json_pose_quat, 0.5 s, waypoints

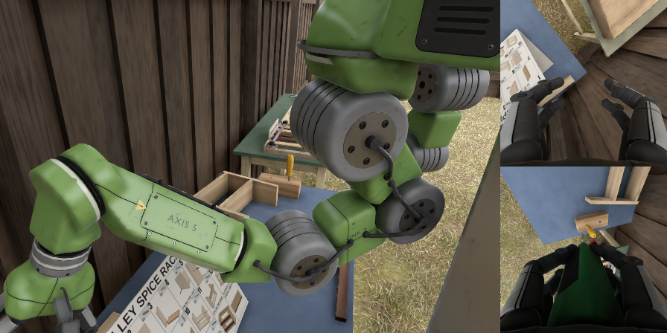R 553 -454 434, 32 -18 -93, 90 35 24, 18, tips 20 -16 144, 18 18 145, -18 18 145, -18 -18 145. L 284 566 374, 20 33 -92, 14 92 36, 59, tips 18 38 147, 18 -37 147, -18 -38 147, -18 38 147. Base. Camera -117 586 790, 62 -65 -43, -71 -70 3
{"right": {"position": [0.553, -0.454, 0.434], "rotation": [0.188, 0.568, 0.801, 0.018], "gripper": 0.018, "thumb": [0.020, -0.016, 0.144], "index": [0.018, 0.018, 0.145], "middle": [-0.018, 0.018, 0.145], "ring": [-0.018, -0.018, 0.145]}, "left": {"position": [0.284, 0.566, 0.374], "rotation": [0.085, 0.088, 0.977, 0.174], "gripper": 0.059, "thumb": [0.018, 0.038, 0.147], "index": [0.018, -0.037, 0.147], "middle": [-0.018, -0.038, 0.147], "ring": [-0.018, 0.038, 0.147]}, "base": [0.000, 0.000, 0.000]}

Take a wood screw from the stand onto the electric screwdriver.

{"right": {"position": [0.551, -0.459, 0.433], "rotation": [0.187, 0.568, 0.801, 0.020], "gripper": 0.003, "thumb": [0.018, 0.013, 0.129], "index": [0.019, -0.024, 0.119], "middle": [-0.017, -0.023, 0.120], "ring": [-0.017, 0.023, 0.120]}, "left": {"position": [0.283, 0.561, 0.377], "rotation": [0.082, 0.093, 0.977, 0.173], "gripper": 0.060, "middle": [-0.018, -0.037, 0.147], "ring": [-0.018, 0.039, 0.147]}, "base": [0.004, 0.018, -0.019]}
